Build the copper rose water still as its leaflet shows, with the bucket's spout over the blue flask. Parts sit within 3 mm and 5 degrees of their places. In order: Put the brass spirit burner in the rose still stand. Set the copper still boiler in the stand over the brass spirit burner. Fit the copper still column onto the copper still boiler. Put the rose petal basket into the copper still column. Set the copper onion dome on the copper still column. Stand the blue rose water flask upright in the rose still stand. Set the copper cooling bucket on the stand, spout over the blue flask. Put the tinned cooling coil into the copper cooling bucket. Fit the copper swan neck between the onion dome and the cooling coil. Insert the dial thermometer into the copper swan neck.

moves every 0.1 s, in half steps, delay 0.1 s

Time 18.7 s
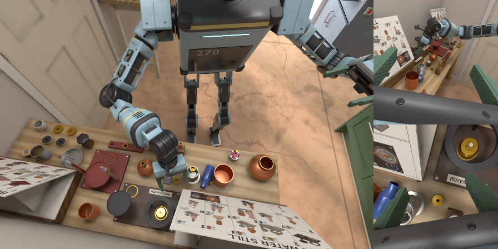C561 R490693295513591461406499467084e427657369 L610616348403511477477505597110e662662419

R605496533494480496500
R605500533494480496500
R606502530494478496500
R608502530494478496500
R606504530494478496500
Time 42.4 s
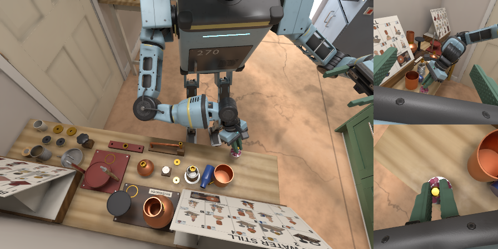C561 R554699333533587462424501436013e459662360 L611616348403511477477505597110e662662419

R431426464500512500500e448458487
R425434462500512500500e443458491
R421438461500512500500
R418442461500514500500
R415444460500516500500
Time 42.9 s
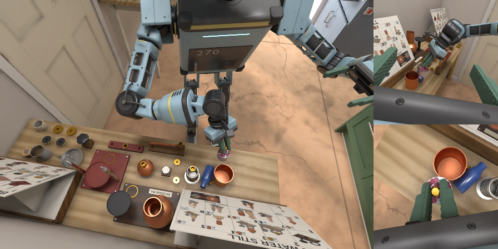C561 R537680324529586459418501443013e445651358 L611616348403511477477505597110e662662419

R415448458500516500500
R416448455500514500500
R417448454500514500500
R417448452500516500500
R417452448501516502500
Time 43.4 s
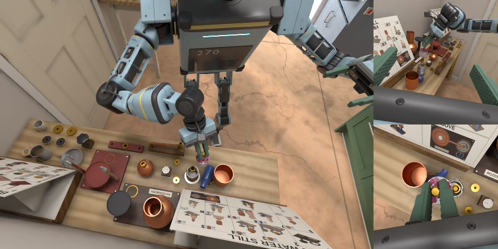C561 R512664311523586455410501456013e431643360 L610616348403511477477505597110e662662419

R420454444501516502500
R422454441500514500500
R426456435498514501500
R429460427498514501500
R435468420500514500500
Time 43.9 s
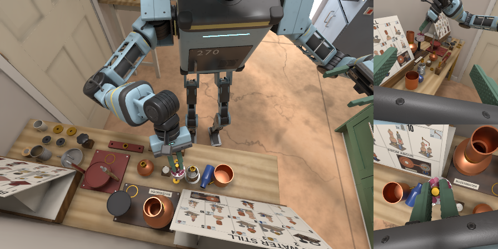C561 R492652298516587453405501468013e424635362 L610616348403511477477505597110e662662419

R442474417500512500500
R448486416498510501500
R453500422498510501500
R467518447
R484528474498504501500
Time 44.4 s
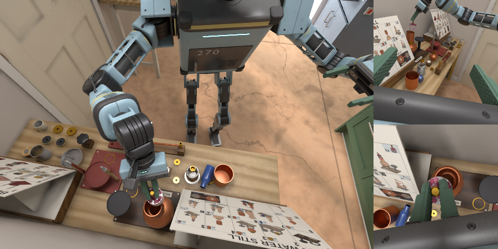C561 R474646274510587452402500480013e428629358 L610616348403511477477505597110e662662419

R496522491
hold
hold
hold
R501508502502500499500
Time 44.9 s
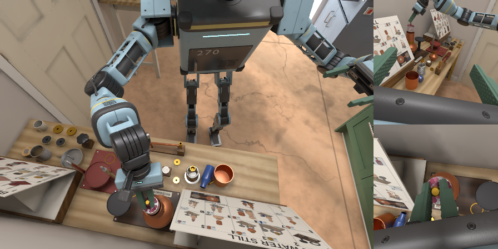C561 R472650270509587451402500482013e429630358 L611616348403511477477505597110e662662419

R501516502
R500520500
R500522500
R500532500
R500542500
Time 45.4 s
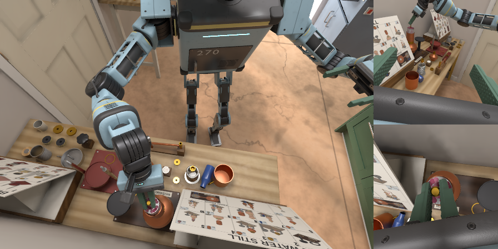C561 R472654270509587451402500482013e428632359 L610616348403511477477505597110e662662419

R500546500
R500546500
R500536500
R500526500
R500512500
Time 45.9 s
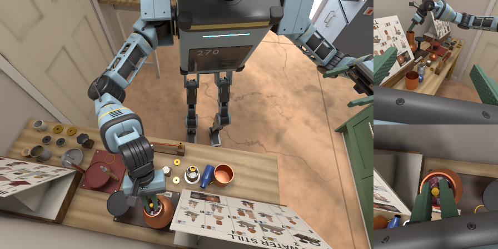C561 R472665270510587452402501482013e428637360 L610616348403511477477505597110e662662419

hold
hold
R500502500500500500515
hold
hold
hold
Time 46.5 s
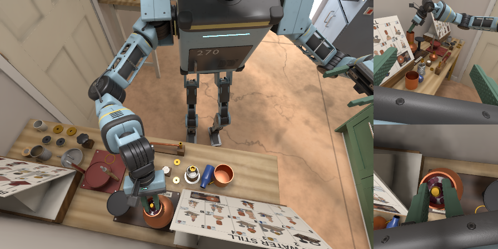C561 R472667270510587451402500482027e427638361 L610616348403511477477505597110e662662419

hold
hold
R498482505
R497468512
R490478531
R481504550500504500520
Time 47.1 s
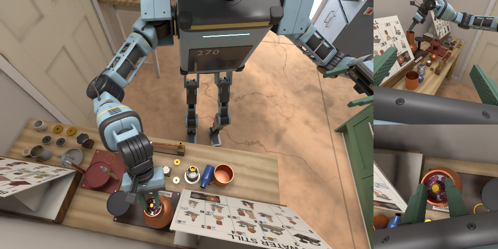C561 R472663272510587451402500481028e426636361 L611616348403511477477505597110e662662419

R472530568500506500500
R469548576500506500500
R468558579500508500500
R468560579500508500500
R468560579500508500500
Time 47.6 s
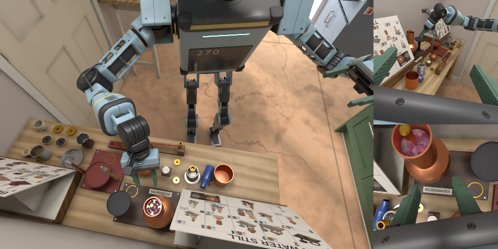C561 R464673292507587450401500488048e412641374 L610616348403511477477505597110e662662419

R467562577501510502500e450498563
R467564577501510502500e454494563
R469562576500508500500
R472558572500506500500
R473554565500506500500
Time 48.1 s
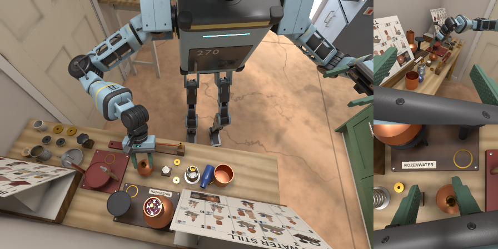C561 R457688311503586450400500495048e399642392 L611616348403511477477505597110e662662419

R479544551
R485532535501502502500
R493516519
hold
R500500500
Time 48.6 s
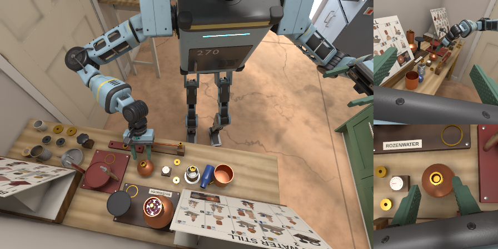C561 R452698323500586450400500498048e394640401 L610616348403511477477505597110e662662419

hold
R499502498
R498514492501500497500
R500528487
R501538482
R502540479
R501534482
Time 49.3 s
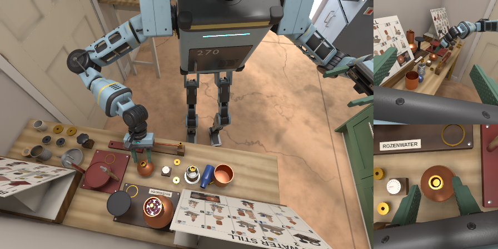C561 R452704320501587450400501498048e395643400 L610616348403511477477505597110e662662419

R500524487
hold
hold
R500500500
R500500500500500500460
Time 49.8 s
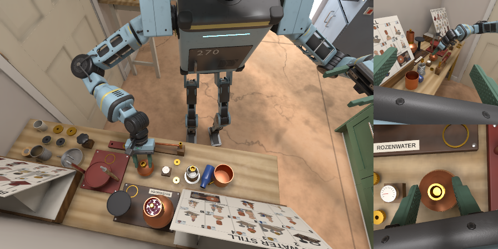C561 R452709317501587450400501498048e397646398 L610616348403511477477505597110e662662419

R500500500502500499460
R500500500500500500460
R500500500500500500467
hold
hold
hold
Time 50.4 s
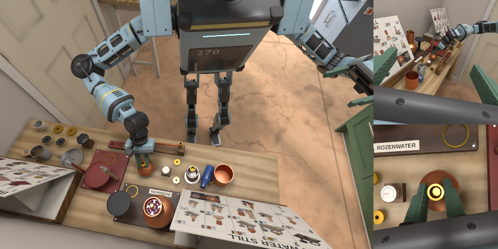C561 R452709317502587450400501498023e397646398 L611616348403511477477505597110e662662419

hold
R500482500
R502462499
R506438493
R509426491
R519412480e504480474
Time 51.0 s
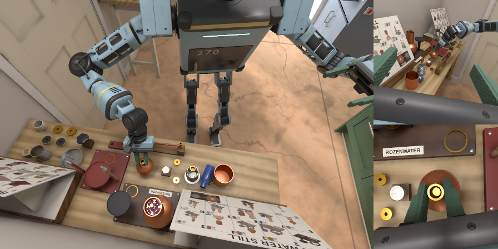C561 R453699317502587451400501498023e397644398 L610616348403511477477505597110e662662419

R529406471e515484460
R536404468e524490452
R538404467e529492447
R539408465e533492443
R537406461e538486439
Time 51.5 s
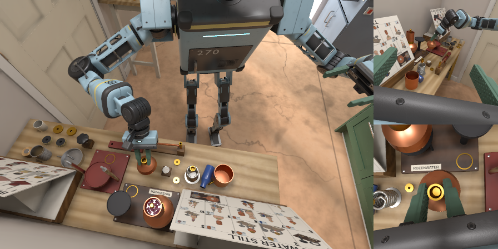C561 R460677310501587451400500498023e401640387 L610616348403511477477505597110e662662419

R535408457
R533414452
R531416442
R526422433
R517434422
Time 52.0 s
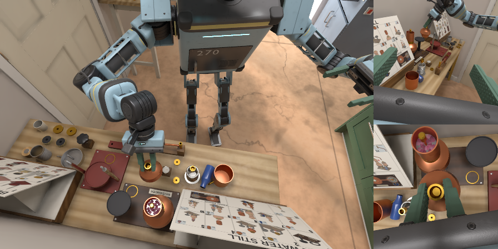C561 R470651295501587451400500498023e413635370 L610616348403511477477505597110e662662419

R511446414
R506466407
R503484411
R500514438
R499536470
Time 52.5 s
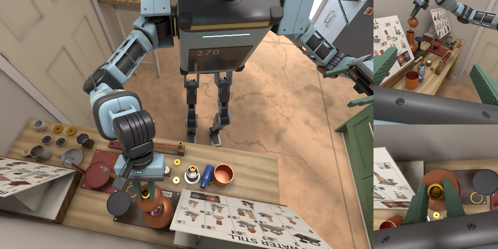C561 R472641272501587451400500498023e430626357 L611616348403511477477505597110e662662419

R498546490
R497538497
R498522501
hold
R503500501
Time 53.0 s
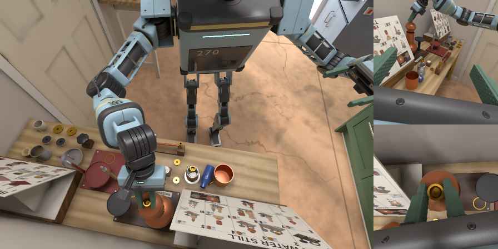C561 R472649270501587450400500498023e431630357 L610616348403511477477505597110e662662419

hold
hold
hold
R500502500
R499506498
R499508498
